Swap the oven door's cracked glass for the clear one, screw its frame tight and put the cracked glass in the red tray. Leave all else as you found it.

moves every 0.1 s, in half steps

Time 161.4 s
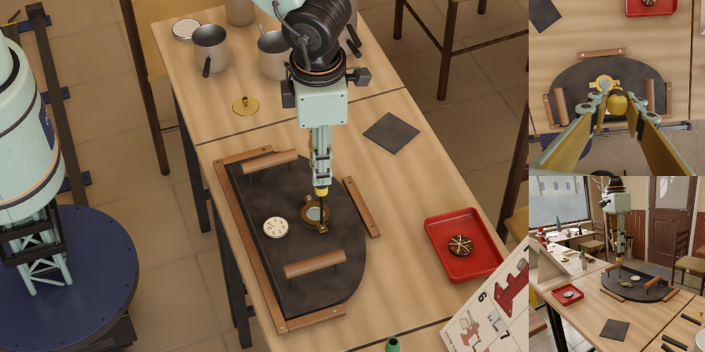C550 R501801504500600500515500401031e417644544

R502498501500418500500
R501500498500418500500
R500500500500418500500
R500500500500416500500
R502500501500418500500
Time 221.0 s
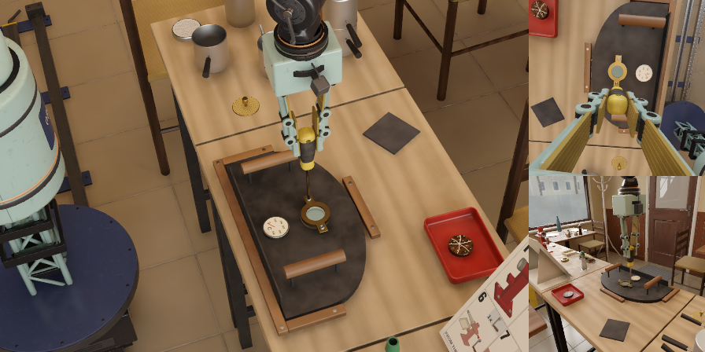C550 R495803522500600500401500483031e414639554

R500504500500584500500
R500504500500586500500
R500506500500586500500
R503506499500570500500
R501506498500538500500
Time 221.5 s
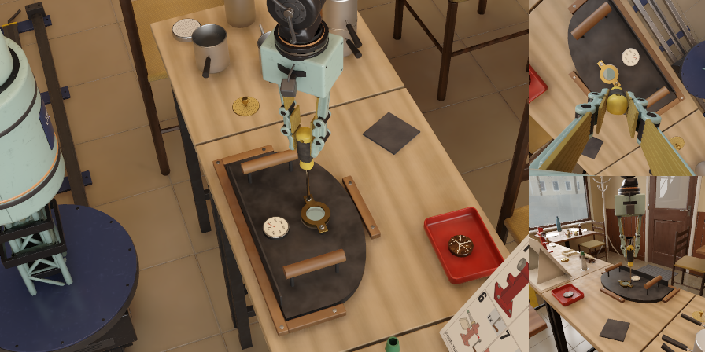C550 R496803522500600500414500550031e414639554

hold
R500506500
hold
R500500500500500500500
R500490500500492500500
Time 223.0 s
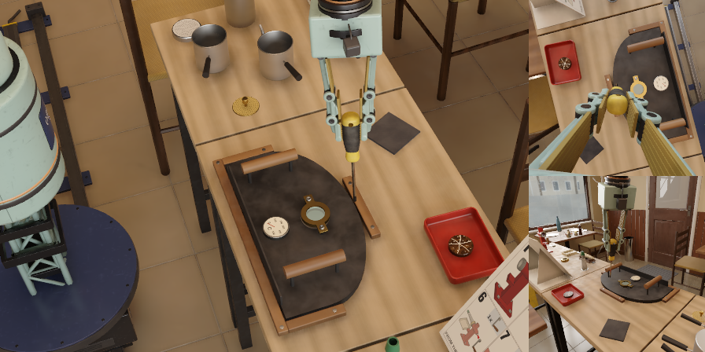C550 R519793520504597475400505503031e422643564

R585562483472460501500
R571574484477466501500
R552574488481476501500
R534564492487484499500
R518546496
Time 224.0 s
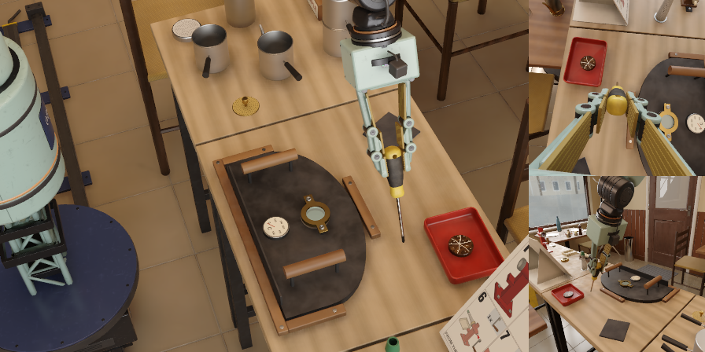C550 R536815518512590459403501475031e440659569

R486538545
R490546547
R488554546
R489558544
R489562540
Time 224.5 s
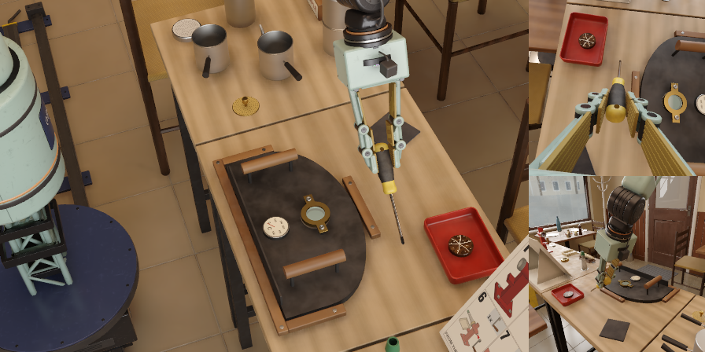C550 R533826530511590458403500475032e445664575

R491564532
R493562526
R494560519
R498550512
R498542508
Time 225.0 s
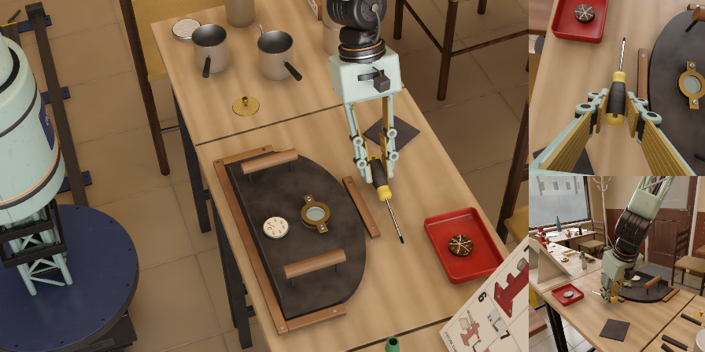C550 R531843537510590458403500475032e452672578

R498528503503500499516
hold
hold
R500500500
hold
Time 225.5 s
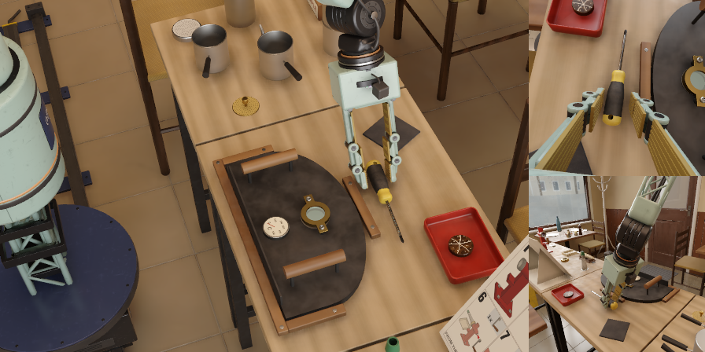C550 R531847538511591459403500475048e453674578

hold
hold
hold
R500490500
R500478500
R499456502
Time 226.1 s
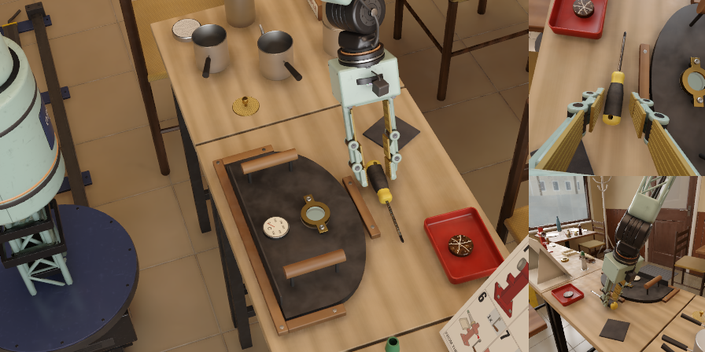C550 R531845538511591459403501475048e452673578

R498440503500500500540
R497422510499500502540
R496414516499500502540
R494406527499500502540
R490398534500500500540
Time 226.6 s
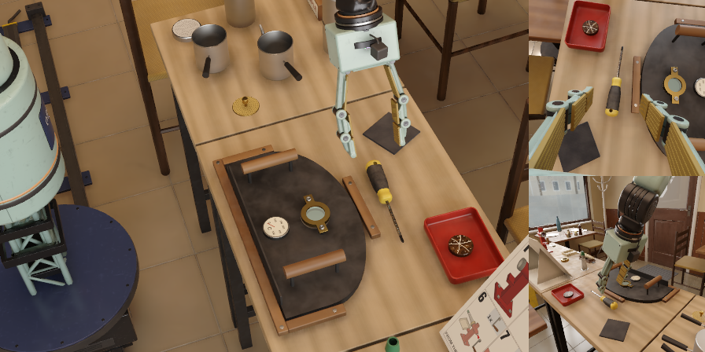C550 R529822542511590459403501475095e442660581

R490396538500500500532
R491396536
R493404533501502503500
R494412531
R494434524
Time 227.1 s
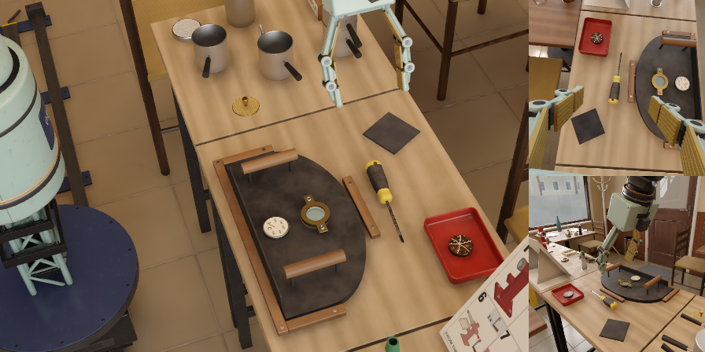C550 R527797551512591459403501475120e428645587

R496456516
R499482506
hold
hold
hold
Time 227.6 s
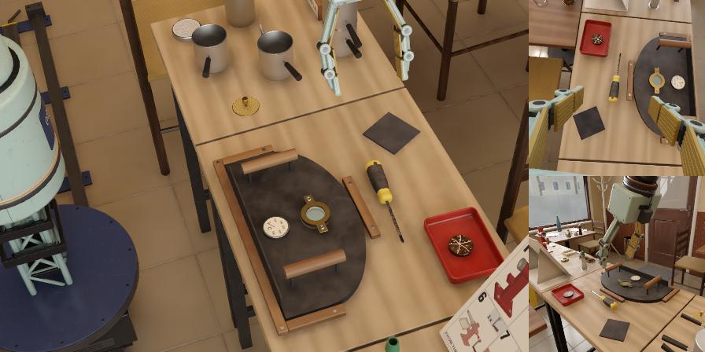C550 R527793552511591459403500475120e425643588

R500498500
hold
R500498500
hold
hold
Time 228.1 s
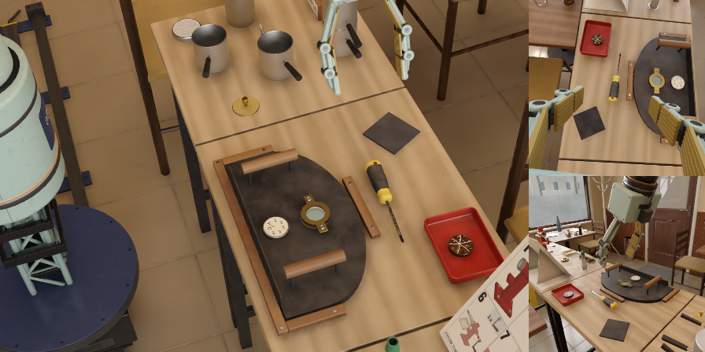C550 R527793552511591459403500475120e425643588

hold
hold
hold
hold
hold
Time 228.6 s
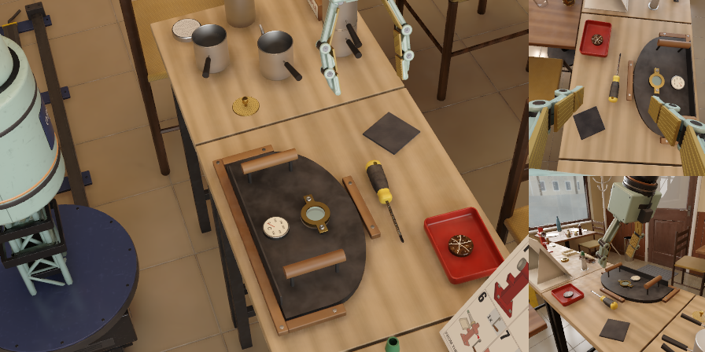C550 R527793552511591459403500475120e425643588

done
